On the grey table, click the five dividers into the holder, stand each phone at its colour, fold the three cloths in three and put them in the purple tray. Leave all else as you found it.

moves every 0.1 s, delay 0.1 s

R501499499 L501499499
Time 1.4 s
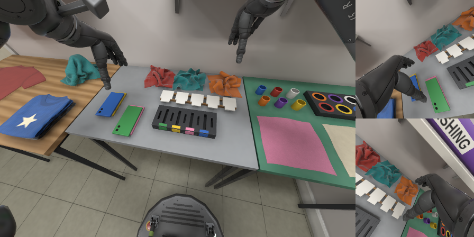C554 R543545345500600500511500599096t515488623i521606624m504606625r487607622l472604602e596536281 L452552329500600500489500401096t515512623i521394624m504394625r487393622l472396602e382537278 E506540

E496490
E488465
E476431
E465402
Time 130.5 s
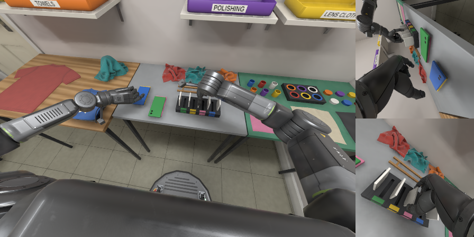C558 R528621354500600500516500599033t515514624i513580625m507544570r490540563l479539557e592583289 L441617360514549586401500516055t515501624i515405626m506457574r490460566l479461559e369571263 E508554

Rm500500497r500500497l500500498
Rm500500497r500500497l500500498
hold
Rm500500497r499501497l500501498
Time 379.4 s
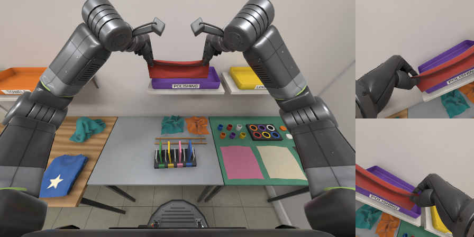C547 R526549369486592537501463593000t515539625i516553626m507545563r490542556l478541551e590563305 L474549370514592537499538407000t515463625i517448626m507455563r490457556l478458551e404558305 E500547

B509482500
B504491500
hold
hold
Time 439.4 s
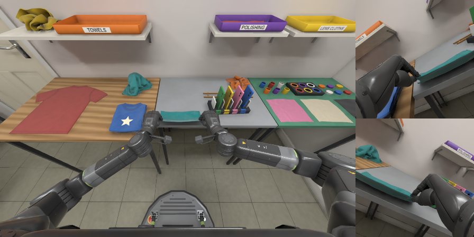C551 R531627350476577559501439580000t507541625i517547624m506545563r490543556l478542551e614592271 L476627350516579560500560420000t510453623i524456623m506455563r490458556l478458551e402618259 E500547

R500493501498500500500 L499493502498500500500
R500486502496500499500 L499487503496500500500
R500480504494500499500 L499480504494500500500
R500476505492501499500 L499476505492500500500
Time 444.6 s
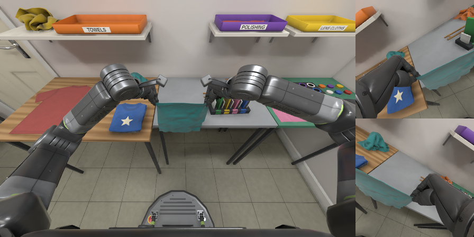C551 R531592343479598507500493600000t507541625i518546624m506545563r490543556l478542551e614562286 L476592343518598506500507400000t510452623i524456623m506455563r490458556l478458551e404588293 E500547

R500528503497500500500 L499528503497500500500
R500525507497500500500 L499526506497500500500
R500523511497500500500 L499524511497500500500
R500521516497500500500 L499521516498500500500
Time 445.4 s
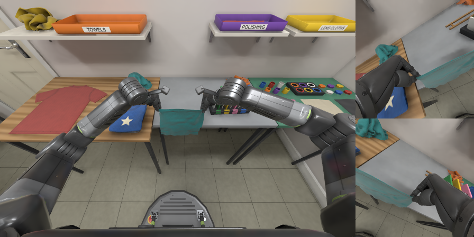C551 R531612353479598498501503600000t507541625i518546624m506545563r490543556l478542551e610570288 L476612353517598497500497400000t510452623i524456623m506455563r490458556l478458551e405594290 E500547

R501517522499500500500 L499517522499500500500
R501515523 L499515523
R500512524 L499513524
R500510525 L499510525
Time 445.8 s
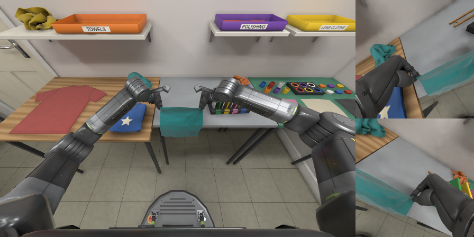C551 R531618363479598496500505600000t507541625i518546624m506545563r490543556l478542551e605572291 L476618363517598495500495400000t510452623i524456623m506455563r490458556l478458551e410596291 E500547

R501508526502500500500 L499508526502500500500
R501507526 L499507526503500500500
R500506526503500499500 L499506526503500500500
R500505527503500499500e484500510 L499506526503500500500
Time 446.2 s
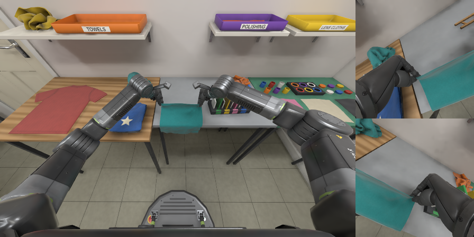C551 R531622375479598497500503600000t507541625i518546624m506545563r490543556l478542551e598574296 L476622376518598497499497400000t510452623i524456623m506455563r490458556l478458551e416594295 E500547

R500505527504500500500e484499509 L498506527504500500500
R501504526506500500500 L499505527506500500500
R501503525508500500500 L499503526508500501500
R501502524509501499500 L499501523510500501500
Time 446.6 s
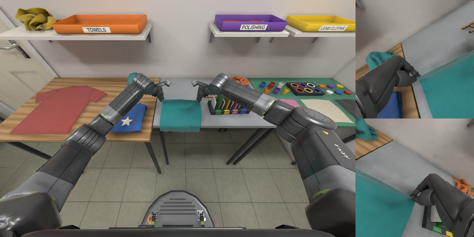C551 R531624386479598503500497600000t507541625i518546624m506545563r490543556l478542551e593574298 L476624386518598502499503400000t510452623i524456623m506455563r490458556l478458551e420593297 E500547

R500500521510501500500 L498500520510500500500
R500500516509500500500 L499500516509500500500
R500500512507500500500 L499500512507500500500
L499500506
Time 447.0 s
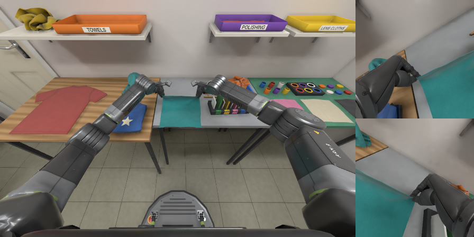C551 R531624395479597515501485599000t507541625i518546624m506545563r490543556l478542551e589576300 L476624395518597514499515401000t510452623i524456623m506455563r490458556l478458551e423593298 E500547

R501499501502500499500 L499500502502500500500
hold
hold
hold
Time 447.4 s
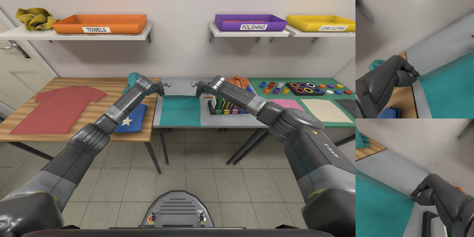C551 R531624396480596517501482598000t507541625i518546624m506545563r490543556l478542551e589577300 L476625396518597517499517402000t510452623i524456623m506455563r490458556l478458551e423593298 E500547

R500499496502500500500 L499499495502500500500
R500498491504500500500 L499498491504500500500
R500497486506500500500 L499497486506500500500
R500496484507500500500 L499496484507500500500
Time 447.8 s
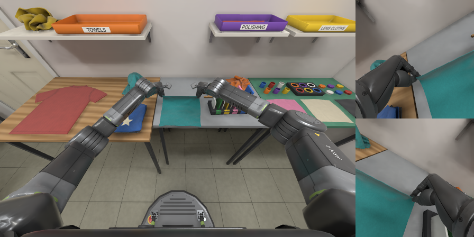C551 R531624394480596521501479598000t507541625i518546624m506545563r490543556l478542551e591578298 L476624394518596521499521402000t510452623i524456623m506455563r490458556l478458551e422595297 E500547

R501499482509500500500 L499499482509500500500e484513485
R501502480511500500500 L499502480511500500500
R500506479512500500500e515517483 L499506479512500500500
R500506480512500500500 L499507480512500500500
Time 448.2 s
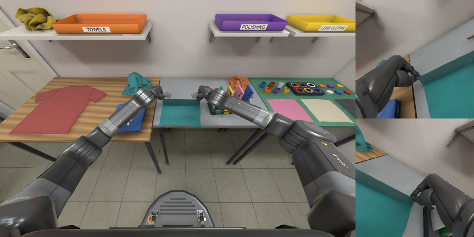C551 R531624387480592535501465594000t507541625i518546624m506545563r490543556l478542551e597583293 L476624387518592534499535406000t510452623i524456623m506455563r490458556l478458551e415601290 E500547

R500509481512500500500 L499509481512500500500
R500511482513500500500 L499510482513500500500
R501513483513500500500 L500513484513500500500
R501514486513499500500 L500514485513500500500
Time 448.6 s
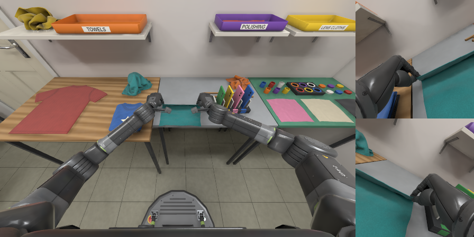C551 R531628380480584551501448586000t507541625i518546624m506545563r490543556l478542551e601592285 L476628380518584551500552415000t510452623i524456623m506455563r490458556l478458551e412610280 E500547

R500515488511499500500 L500515488511500500500
R500514490509500500500 L500514490509500500500
R500511493507501501500 L499511493507500500500
R500509495506500500500 L499509495505500500500e504507488
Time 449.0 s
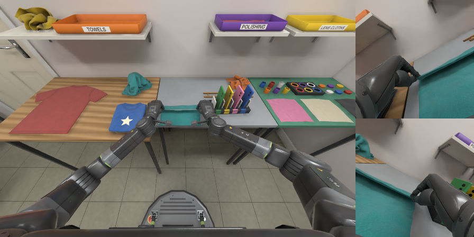C551 R531634376480575563500436577000t507540625i518546624m506545563r490543556l478542551e601602276 L476634376518576563500564423000t510452623i524456623m506455563r490458556l478458551e413619269 E500547

R500504498 L499504497503500500500e502503495
R500500499501500500500
hold
hold
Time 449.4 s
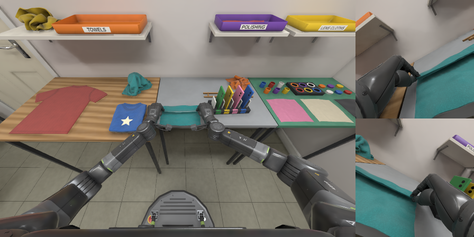C551 R531636375480573566500433574000t507540625i518545624m506545563r490543556l478542551e600605274 L476636375518573566500567426000t510452623i524456623m506455563r490458556l478458551e415621266 E500547

R501498499t508515495i501492496 Lt506493498i496506497m500501501
R501497499t508505498i499502500m500499504r500500503l501499503 L499497499t506503500i495498500m500501505r500500502l501501503
R501496500t508493500i498515502m500498508r500497505l501497505 L499496499t505515502i493485502m500501508r500502507l501503505
R501496500t508489500i498519502m500500506r500498505l500498504 L499496500t507518502i494478503m500501509r500502509l500502504
R501496499t508488500i497519501m500500506 L499497499t509517502i495478501m500500507r500501506
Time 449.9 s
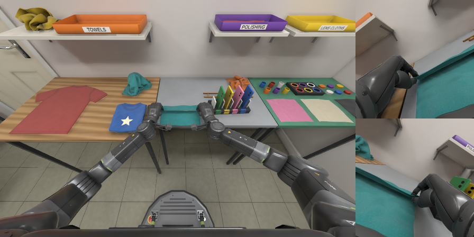C551 R531635375480573566500433574000t512537625i516553625m506544569r490541560l479540555e600605274 L475635375518573566500567426000t510461624i518449625m506456569r490459561l479461555e414621266 E500547

R499497496t502493499i499509500m500500502r500500502l500500502 L500497497t503509500i497489499m500500504r500500504l500500502
R499497493t500497500i499503500m500500502r500500502 L500498493t500503500i499499499
R499498489501500500500t499500500i500499500m500500502r500500502 L500498489501500500500t499499500
R500498484r500500502l501500502e506500493 L501497484502500500500i500502500l501500502
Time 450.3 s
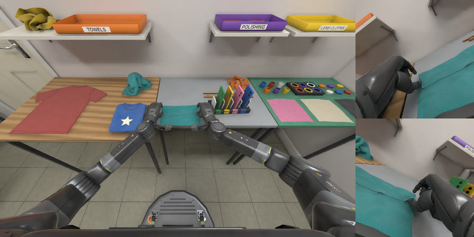C551 R532635373480572566500433574012t515528624i515566625m506544573r490541563l478539557e601605272 L475635373518573566500567426012t515472625i515434625m506456574r490460566l478461557e413621264 E500547

R499498480501500500500r500500502e508500491 L500497480
R499497475502500500500r500500502e509501487 L500497475502500500500
R500497471503500500500l500500501e510503484 L500497471502500500500
R500496467 L500496468502500500500
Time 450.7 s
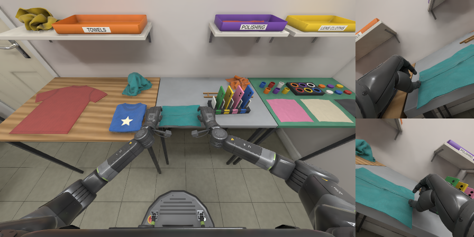C551 R531634364480571568500431572011t515529624i515565625m506544574r490540566l479539559e604605269 L475634365518571568500569428010t515471625i515435625m506456574r490460566l479461559e412623259 E500547

R500497466502500500500 L500497466502500500500
R499499467 L500499466e492503474
R499501471 L500502471e492501478
R500501483 L500502483e496501487
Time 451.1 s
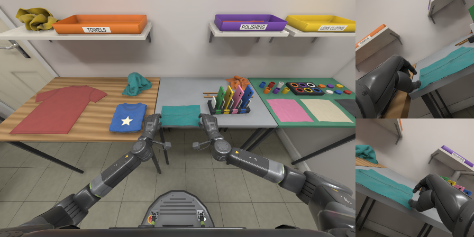C551 R531633349480569570501429571011t515529624i515565625m506544574r490541566l479539559e609607260 L475633350518570569500571429010t515471625i515435625m506456574r490460566l479461559e408625247 E500547

R500501495 Le499501495
hold
L500499501
hold
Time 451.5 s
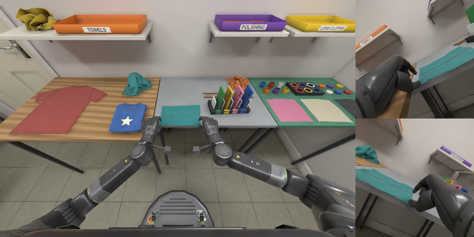C551 R531634348480569569501429571011t515529624i515565625m506544574r490541566l479539559e609607259 L475634348518570569500571429010t515471625i515435625m506456574r490460566l479461559e407625245 E500547

hold
R499502499500497503500t500494500i500506500 L501502499500499501500t500506500i500495500
R499506498500495505500t500488500i500512500 L501506498500498502500t500511500i500489500
R500509498498496504500t500484500i500516500 L501509498498498502500t500516500i500484500
R500509499496498501500i500512500 L500509499497499501500t500513500i500487500
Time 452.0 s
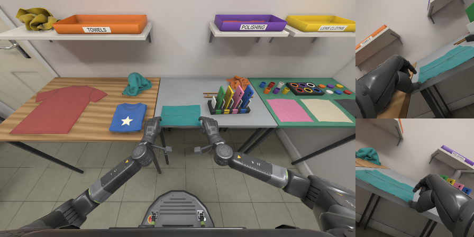C551 R531636347474568568500429571023t515521624i515573625m506544574r490541566l479539559e610607257 L476635348515570569500570429021t515478625i515428625m506456574r490460566l479461559e409626244 E500547

R500509500495500500500 L500509500496500500500
R500509502496500500500 L500509502495500500500
R500508504497500500500 L500509504496500500500
R500507505497500500500 L499508505497500500500
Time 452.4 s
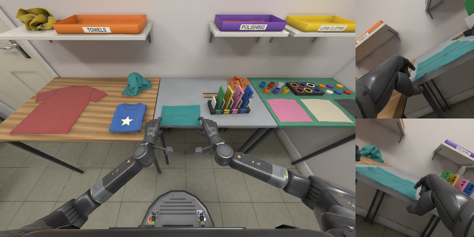C551 R531639347473572564500434575036t515512624i515582625m506544574r490541566l479539559e610607258 L476639348514574565499566425036t515489625i515418625m506456574r490460566l479461559e409626245 E500547

R500506507 L499506507
R499505509 L500504509
R499503511e496499508 L500503511
R500501512 L499501512
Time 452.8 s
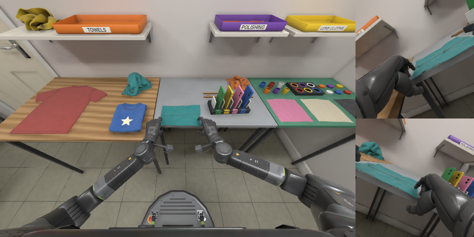C551 R531643350473574562500436576037t515512624i515582625m506544574r490541566l479539559e609607259 L476643350514576563499564423037t515489625i515418625m506456574r490460566l479461559e410626247 E500547

R500501512 L499501512e501498510
R500502510 L500502510e501499509
R500502506 L500502506
R500502502 L500503502
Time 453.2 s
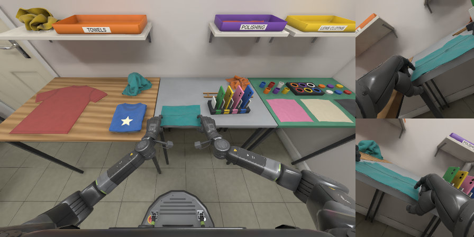C551 R531644355473574562500436577037t515512624i515582625m506544574r490541566l479539559e607607262 L476644356514576563499564423037t515489625i515418625m506456574r490460566l479461559e412626251 E500547

R500502500 L500502500
R499502499 L500502499
R499500498 L499501498
R500500497 L499500497
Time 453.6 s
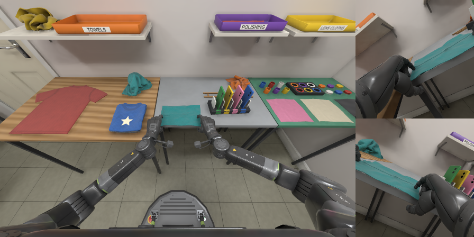C551 R531645356473573562500436576037t515512624i515582625m506544574r490541566l479539559e606608262 L476645356514576564499564423037t515489625i515418625m506456574r490460566l479461559e412626251 E500547

R500500497 L499499496
R500499496 L500499495i500501500
R500499495 L500499494
R500499495 L500500494
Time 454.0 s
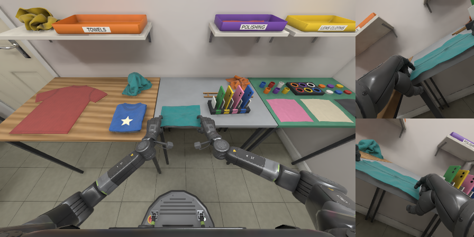C551 R531645354473573562500436576037t515512624i515583625m506544574r490541566l479539559e607608261 L476645354514576563499564423037t515489625i515417625m506456574r490460566l479461559e412626249 E500547

R500499496 L499500495
R499499497 L500499496
R499499498 L500499497
hold
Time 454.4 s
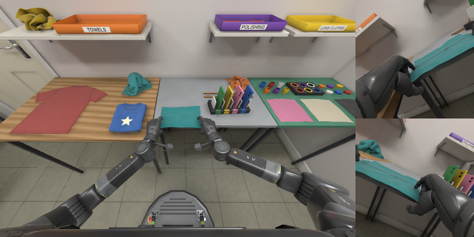C551 R531645353473573562500435576037t515512624i515583625m506544574r490541566l479539559e607608260 L476645352514576564499564423038t515489625i515417625m506456574r490460566l479461559e411626248 E500547

hold
Li500501500
Rt501504500i500497500 Lt500498500i500503500
R500497497t501506500i500495500 L500497499t500496500i500505500
R500494496t500505500i500495500 L500494499i500505500
R500494498501500500500t500504500i500495500 L499494501502500500500t500497500i500505500
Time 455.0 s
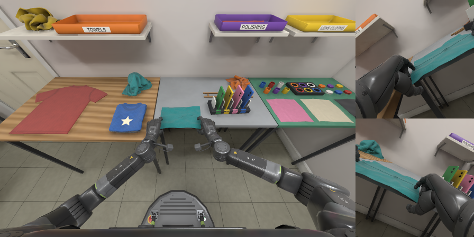C551 R531644352473573562500436576033t515515624i515580625m506544574r490541566l479539559e608608260 L476644352514576564499564423035t515488625i515419625m506456574r490460566l479461559e411626248 E500547

R500494502503500500500t500503500i500495500 L499494502503500500500t500496500i500505500
R499494501504500500500t500503500i500495500 L500494501503500500500i500505500
R499494499504500500500t500504500i500495500 L500494499503500500500t500496500i500505500
R500494497503500500500t500504500i500495500 L500494497504500500500t500495500i500505500
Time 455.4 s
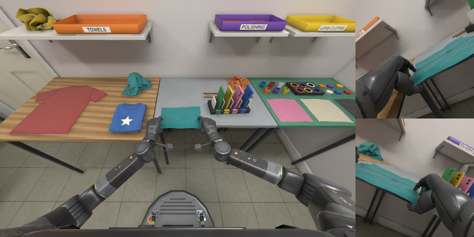C551 R531642352473571565500433574025t515519624i515574625m506544574r490541566l479539559e608608259 L476642353514574566499567425027t515483625i515426625m506456574r490460566l479461559e411627248 E500547

R500494497503500500500t500504500i500495500 L500494496504500500500t500495500i500505500
R500495497503500500500t500504500i500495500 L500495496t500495500i500505500
R500496497t500504500i500495500 L500496497501500500500t500495500i500505500
R500497497t500504500i500495500 L499497498501500500500t500494500i500505500
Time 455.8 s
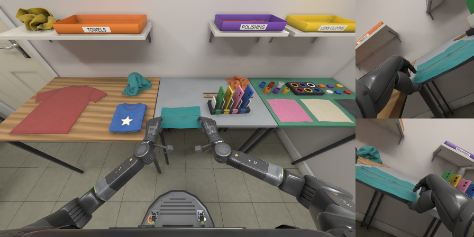C551 R531640351473568568500430571018t515523624i516568625m506544574r490541566l479539559e608608258 L476640351514571569499570429019t515478625i515431625m506456574r490460566l479461559e412627246 E500547

R500498497t500504500i500495500 L499498497t500494500i500505500
R499499497t500505500i500495500 L500499497t500494500i500505500
R499500497t499505500i500495500 L500500497t500494500i500505500e498499500
R500500497t499505500i500495500 L500500497t500494500i501505500
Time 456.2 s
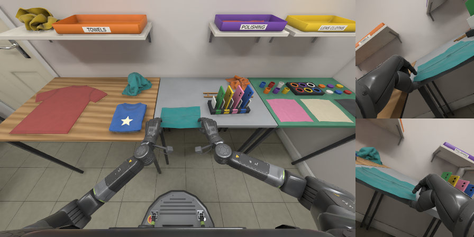C551 R531639350473568568500429571009t516529624i516562626m506544574r490541566l479539559e609608257 L476639350514570570499571429008t515470625i515438626m506456574r490460566l479461559e411627245 E500547

R500500497t500505500i501495500 L499500498t500494500i501505500
R500500498t500505500i500495500 L500501498t500494500i501505500
R499501498t500505500i500495500 L500501498t499494499i500505500
Rt500505500i501494500 L500501498t499494500i500505500
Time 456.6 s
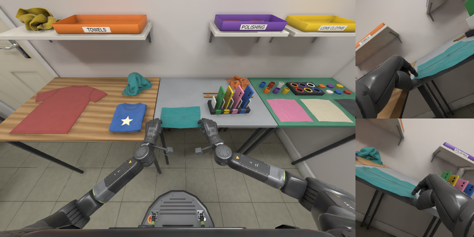C551 R531639349473568568500429571001t515534625i516556626m506544574r490541566l479539559e609608257 L476639349514570570499571429000t515464625i516443626m506456574r490460566l479461559e411627244 E500547

R500500498t500505500i501494499 L500500498t500494499i501506499
Rt500505500i501494499 Lt500494500i501507499
Rt500506499i501494498 Lt500493499i501507498
Rt500508499 Lt501495498i501506498
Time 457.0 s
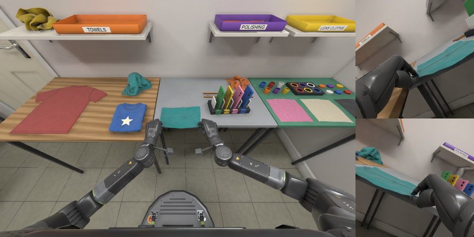C551 R531640348473568568500429571000t515538625i517553626m506544574r490541566l479539559e609608256 L476640349514570570499571429000t515460625i516446626m506456574r490460566l479461559e411627244 E500547

Rt500507498 Lt501490496i502511496m500500498r500500498l500500499
Rt500513496i501490497m500499498r500500498l500500499 Lt501486495i502514495m500500497r500500497l501500497
Rt501516494i502487495m500500497r500500497l501500497 Lt501484495m500500497
Rt501516495m500500497 Lm500500497r500500497l501499497
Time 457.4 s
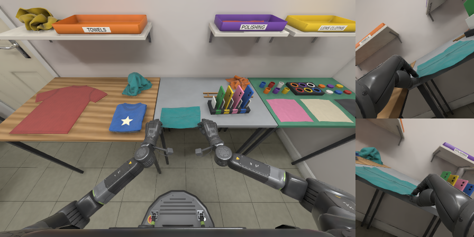C551 R531640348473568568500429571000t515538626i517552626m506544573r490541565l479539559e609608256 L476640349514570570499571429000t515462626i517449625m506456572r490460564l479461557e411627244 E500547

Rm500500497r500500497l501501497 Lm500500497r500500497
R499498499m500500497r500500497l501500498 L499499499m500500497l500500498
R499496496m500500497l500500498e502497501 L499497496m500500497r500500497l500500498
R499494492m500500497r500500497l500500498e504496500 L500494493m500500497l500500498
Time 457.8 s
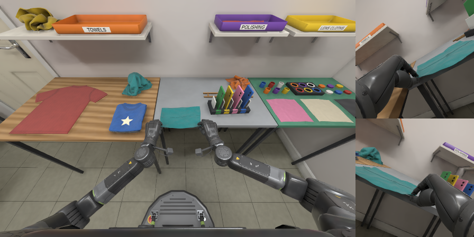C551 R531639348473568568500429571000t515539625i517552626m506544569r491540561l479539555e609608256 L476640348514570570499571429000t515462626i517448626m506456568r490460561l479460554e410627243 E500547

R499492489m500500497l500500498 L500492490m500500497r500499497l500499498
R499492486499500500500m500500497r499501497l500501498 L500492487499500500500m500500497r500499497l500499498
R500492483498500500500m500500497l500501498 L500492484498500500500m500500497
R500493481498500500500m500500497 L500493483498500500500m500499498r500499498l500499499
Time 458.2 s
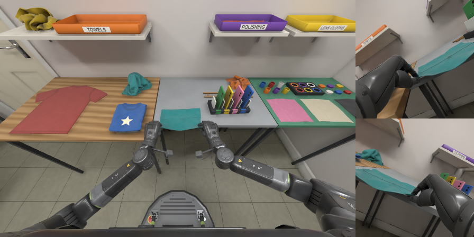C551 R531637344473568568500430571000t515539625i517552626m506544566r490541559l479540553e611607255 L476637344514570570499570429000t515462626i517448626m506456565r490459558l478459552e409627241 E500547

R500493481498500500500m500501498r500501498l500501499 L500493483497500500500
R499493482497500500500l500501499 L500493484497500500500m500499499r500499499
R499494483497500500500r500501499 L499494485r500499499e493497495
R500495486498500500500r500502499 L499495488498500500500e494497496
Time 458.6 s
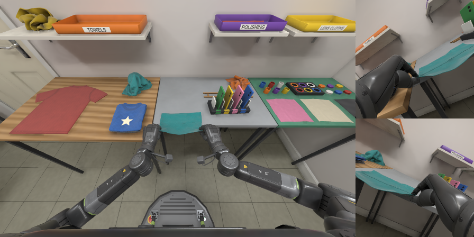C551 R531634336473571565501432574000t515539625i517552626m506545563r490542556l478541551e614605252 L476634337514573567499567426000t515462626i517448626m506455563r490458556l478458551e407626238 E500547

R500496489 L500496491498500500500e497498497
R499497493499500500500 L500497493
L500499497499500500500
hold
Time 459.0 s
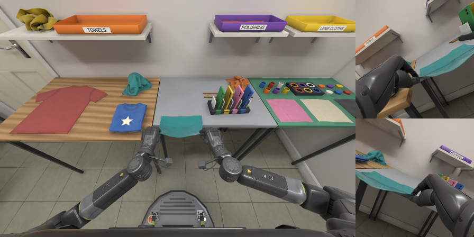C551 R530633331473572564501434575000t515539625i517552626m506545563r490543556l478542551e615604250 L476633333514574565499566425000t515462626i517448626m506455563r490457556l478458551e405625237 E500547

hold
hold
hold
R500496503497500500500 L499496503497500500500
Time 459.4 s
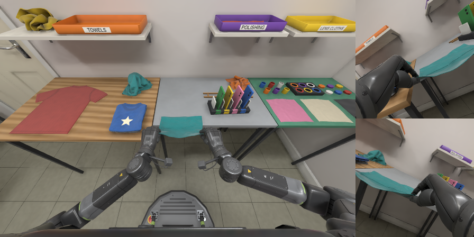C551 R530633330473572563501434575000t515539625i517552626m506545563r490543556l478542551e615604250 L476633332514575565499565424000t515462626i517448626m506455563r490457556l478458551e405625237 E500547

R500493506494500500500 L499493505494500500500
R500490509491500500500 L499490508491500500500
R500489511488500500500e502487520 L500489511488500500500
R499488514486500500500e502484525 L500488513486500500500
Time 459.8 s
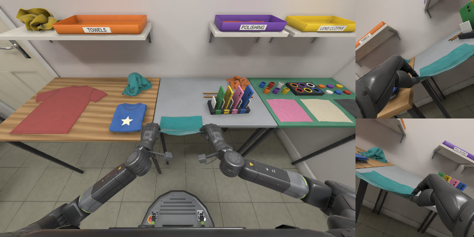C551 R531630333473578556501442581000t515539625i517552626m506545563r490543556l478542551e616602253 L475630335514581557499558418000t515462626i517449625m506455563r490457556l478458551e405625242 E500547

R499489516485500499500 L500489514485500500500
R499490517484500499500 L499491515485500499500t501483495
R500492517484500499500 L500493516485500499500
R499494517484501497500 L500494516484500499500
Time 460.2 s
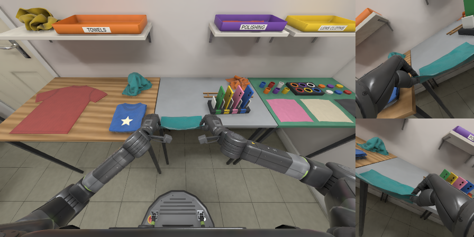C551 R531626339473589537501462592000t515539625i517552626m506545563r490543556l478542551e616595264 L476626340515591538500538408000t515462626i517449625m506455563r490457556l478458551e407622256 E500547

R499496516484501496500 L499496515484500499500i502513495
R498497515485501495500 L499497515485500498500
R499498515485501495500 L499498515485501498500
R499499515485501495500 L499499515485501498500
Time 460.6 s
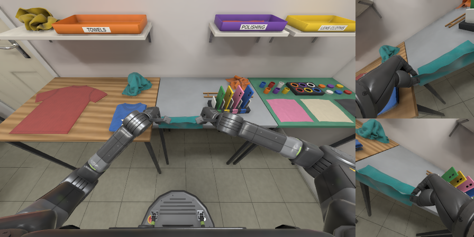C551 R531625345479596516500483599000t515539625i517552626m506545563r490543556l478542551e612591275 L476625346516597516500516401000t515461626i516448626m506455563r490457556l478458551e412619268 E500547

R499500515485500495500e484487525 L499500514485500498500
R499502514485500494500 L500502513485500498500
R499502514485500494500 L499503513485500498500
R498503513485499494500 L499504513485499498500
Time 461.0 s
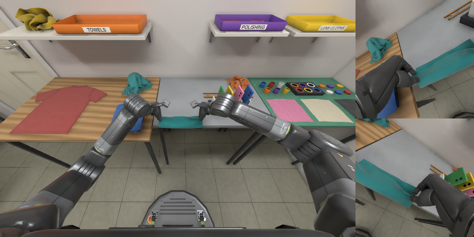C551 R531626351487599494500506600000t515539625i517552626m506545563r490543556l478542551e605586285 L476626351519598493499493400000t515461626i516447626m506455563r490457556l478458551e417614278 E500547

R499504513486499494500 L499504513485499498500
R499505514485500496500 L499505513485500498500
R499507514485500497500 L499507513486500498500
R500509514486500498500 L500509512486500499500
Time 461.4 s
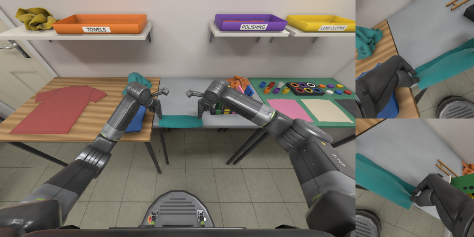C551 R531629357494595468500532595000t515539625i517552626m506545563r490543556l478542551e592582296 L476629357522592468499468405000t515461626i516447626m506455563r490457556l478458551e424607288 E500547

R500510513486500499500 L500509512486500500500
R500509512488500500500 L500509510488500500500e511483517
R500509511491500500500 L500509509491500500500e507483515
R500508508493500500500 L500508507493500501500e505485512
